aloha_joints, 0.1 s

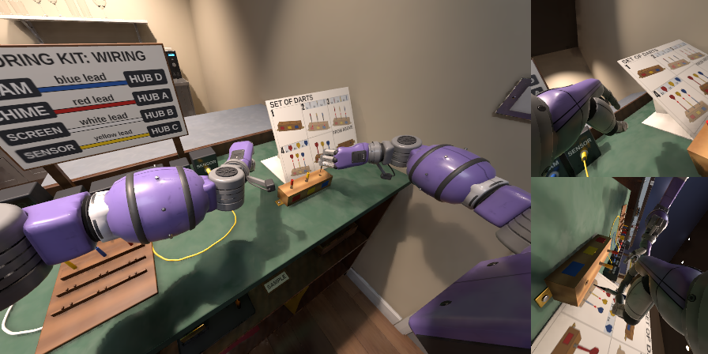R joints 43 71 -14 75 147 -60 -158, 558 -419 111, 92 20 -35, -18 98 8, 0, tips 18 36 106, 19 54 108, 7 44 67, -10 42 60. L joints 109 7 -98 90 0 -55 102, 610 -189 124, 54 -39 -75, -72 24 -65, 13, tips 15 -35 125, 15 -82 126, 6 -43 74, -10 -40 66. Torso joints 417. Base. Head -24 38. Camera 170 -35 430, 72 -32 -62, -41 -91 0
[1.899, 0.131, -1.710, 1.571, 0.000, -0.958, 1.772, 0.13, 0.015, -0.035, 0.125, 0.015, -0.082, 0.126, 0.006, -0.043, 0.074, -0.010, -0.040, 0.066, 0.755, 1.239, -0.243, 1.314, 2.571, -1.051, -2.760, 0.00, 0.018, 0.036, 0.106, 0.019, 0.054, 0.108, 0.007, 0.044, 0.067, -0.010, 0.042, 0.060, 0.417, 0.000, 0.000, 0.000, -0.424, 0.665]

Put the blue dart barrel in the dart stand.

[1.899, 0.131, -1.710, 1.570, 0.000, -0.958, 1.772, 0.08, 0.015, -0.039, 0.125, 0.015, -0.079, 0.126, 0.006, -0.043, 0.074, -0.010, -0.040, 0.065, 0.758, 1.235, -0.250, 1.314, 2.555, -1.054, -2.771, 0.00, 0.018, 0.038, 0.105, 0.019, 0.051, 0.106, 0.006, 0.044, 0.067, -0.010, 0.042, 0.059, 0.417, 0.000, 0.000, 0.000, -0.422, 0.664]
